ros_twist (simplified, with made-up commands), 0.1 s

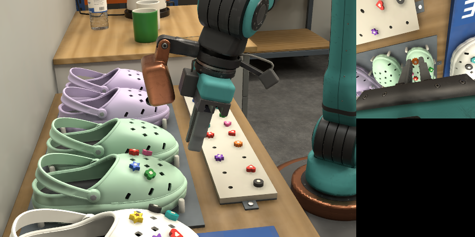R 384 600 111, 26 6 -96, -32 95 -3, 17. Camera 264 1239 446, 20 -89 -41, -98 -21 -3

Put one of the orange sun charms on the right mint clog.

twist: {linear: {x: 0.061, y: 0.029, z: -0.045}, angular: {x: 0.07, y: -0.16, z: 0.04}}
gripper: {position: 0.000}
